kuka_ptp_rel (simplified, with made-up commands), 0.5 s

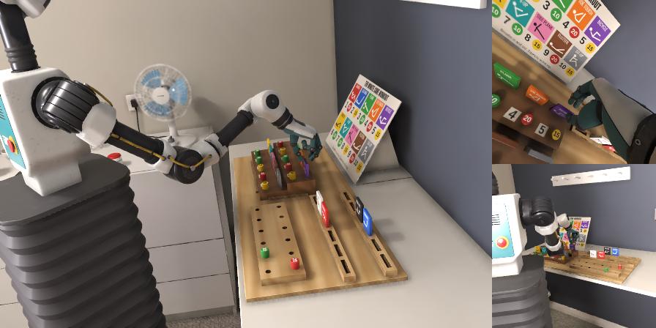R joints 41 5 70 -18 -80 34, 627 -339 1029, 1 -2 -100, 79 -62 2, 17, tips 15 31 125, 23 63 125, 6 63 125, -10 40 60, -22 40 54. Torso joints 457. Base. Camera -342 -1178 1574, 60 70 -39, 72 -68 -12

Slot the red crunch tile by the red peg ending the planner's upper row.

PTP_REL {A1 -10.67, A2 14.97, A3 15.83, A4 15.22, A5 -6.06, A6 0.09}
GRIP(20.3)
SET_thumb({thumb_x 0.0, thumb_y -2.0, thumb_z 0.0})
SET_index({index_x -0.3, index_y 1.0, index_z 0.1})
SET_middle({middle_x 0.0, middle_y 1.4, middle_z 0.0})
SET_ring({ring_x 0.1, ring_y -0.2, ring_z 2.5})
SET_little({little_x -0.6, little_y 0.1, little_z 1.1})
